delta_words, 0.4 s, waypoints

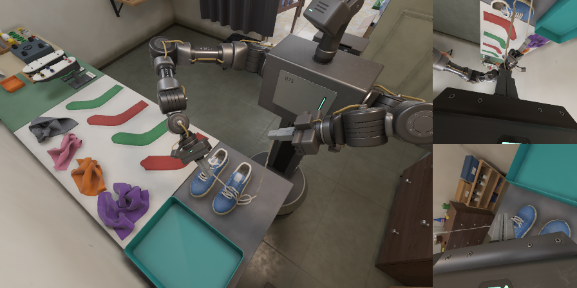R -55 660 322, 48 65 -58, -85 51 -13, 0. L 141 460 338, -74 57 35, -43 -1 -90, 0. Base. Camera 920, -4 83 56, 100 4 0

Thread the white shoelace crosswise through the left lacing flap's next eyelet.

R near 1 close 1 L right 51 down 79 away 51 cw 15 open 1 B500500500
